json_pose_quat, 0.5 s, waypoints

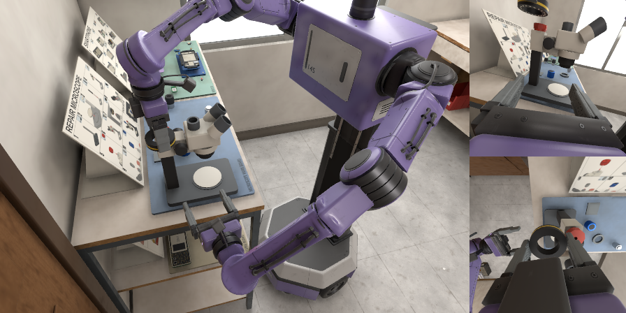R 623 -19 1115, 0 -1 -100, -7 -100 1, 71. L 570 105 963, -7 -100 0, -100 7 0, 90. Base. Camera 739 575 1607, -34 -63 -70, -88 48 0
{"right": {"position": [0.623, -0.019, 1.115], "rotation": [0.004, 0.999, -0.035, -0.002], "gripper": 0.071}, "left": {"position": [0.570, 0.105, 0.963], "rotation": [0.516, 0.481, -0.517, 0.484], "gripper": 0.090}, "base": [0.000, 0.000, 0.000]}

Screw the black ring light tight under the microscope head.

{"right": {"position": [0.582, 0.049, 1.011], "rotation": [0.001, 0.999, -0.034, -0.001], "gripper": 0.067}}
